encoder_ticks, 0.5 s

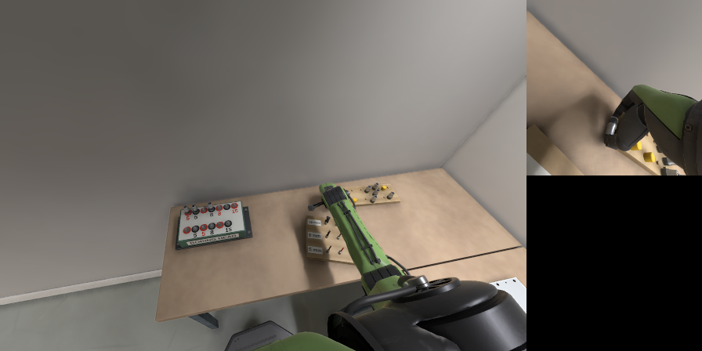R joints 9 26 76 -51 14, 521 -432 16, -4 -29 -96, 96 -27 4, 18, tips 15 23 124, 16 68 125, 6 43 69, -10 40 61. Torso joints 823. Base. Head -17 49. Camera 125 -23 755, 63 -20 -75, -30 -96 0
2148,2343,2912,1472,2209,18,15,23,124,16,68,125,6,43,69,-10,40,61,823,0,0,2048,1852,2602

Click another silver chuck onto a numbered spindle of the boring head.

2145,2353,2957,1422,2227,3,16,28,123,17,61,123,6,43,65,-10,41,58,823,0,0,2048,1854,2602
